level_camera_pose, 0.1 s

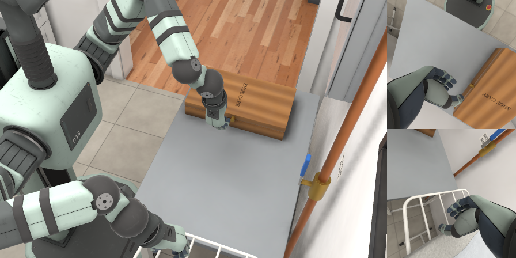R -55 875 360, -20 98 -3, 97 21 15, 30, tips 13 18 105, 17 61 106, 3 61 105, -11 61 102. L 90 892 773, 45 59 68, 21 -80 56, 28, tips 13 -19 105, 18 -59 105, 3 -59 105, -10 -60 102. Base. Camera 1049, 1 78 62, 100 -1 0
R486719340480598497597521515030t500500500i500500500m500500500r500500500 L522723443545559568521420556028t500500500i500500500m500500500r500500500 B500500500

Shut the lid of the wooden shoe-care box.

done
